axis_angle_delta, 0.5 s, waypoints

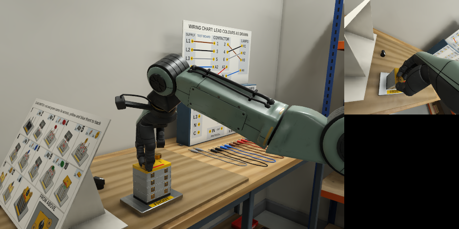R 595 315 142, 0 1 -100, 99 -12 0, 16, tips 19 39 148, 31 74 149, 8 74 149, -14 51 68. Base. Camera -62 516 399, 91 -37 -19, -37 -93 2

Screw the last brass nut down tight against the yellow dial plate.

position: 0.2 0.1 0.0; rotation: -0.01 0.00 -1.00 45.5; gripper: 0.1; thumb: 0.3 1.4 -0.4; index: -0.1 -0.4 -0.1; middle: 0.0 -0.4 -0.2; ring: 0.0 0.1 0.0
base: 0.0 0.0 0.0
